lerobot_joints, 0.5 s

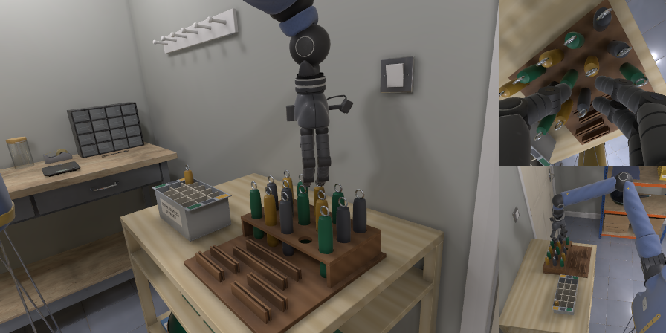R joints -19 113 7 98 -69 22 -113, 625 -724 211, 6 7 -100, -75 -66 -9, 29, tips 0 -27 177, 15 25 178, -15 25 178. Torso joints 709. Base. Camera 67 -1084 432, 68 67 -28, 68 -73 -10
{"j1.pos": -18.6, "j2.pos": 113.4, "j3.pos": 6.8, "j4.pos": 98.3, "j5.pos": -68.9, "j6.pos": 22.2, "j7.pos": -113.4, "grip.pos": 19, "thumb_x.pos": 0.0, "thumb_y.pos": -26.9, "thumb_z.pos": 177.0, "index_x.pos": 15.2, "index_y.pos": 24.8, "index_z.pos": 178.0, "middle_x.pos": -15.2, "middle_y.pos": 25.0, "middle_z.pos": 178.3, "t1.pos": 708.8, "forward.pos": 0.0, "left.pos": 0.0, "turn_left.pos": 0.0}

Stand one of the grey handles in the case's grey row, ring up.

{"j1.pos": -18.5, "j2.pos": 113.0, "j3.pos": 3.5, "j4.pos": 90.9, "j5.pos": -68.5, "j6.pos": 23.3, "j7.pos": -121.8, "grip.pos": 20, "thumb_x.pos": 0.0, "thumb_y.pos": -27.1, "thumb_z.pos": 177.1, "index_x.pos": 15.2, "index_y.pos": 25.7, "index_z.pos": 178.8, "middle_x.pos": -15.2, "middle_y.pos": 25.1, "middle_z.pos": 178.3, "t1.pos": 708.9, "forward.pos": 0.0, "left.pos": 0.0, "turn_left.pos": 0.0}
